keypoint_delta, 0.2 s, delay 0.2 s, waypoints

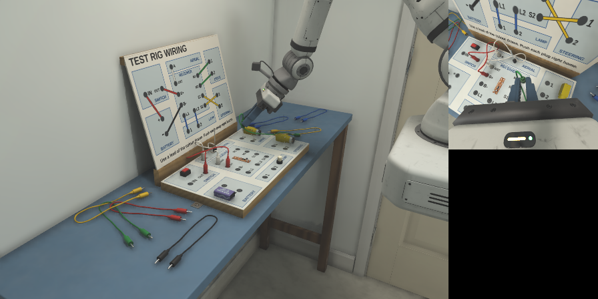R 67 411 1073, -63 78 1, 2 0 100, 10. Base. Camera 1346, 0 43 90, 100 0 0

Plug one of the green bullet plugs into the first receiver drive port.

R484542490500500510500500490 B501500500
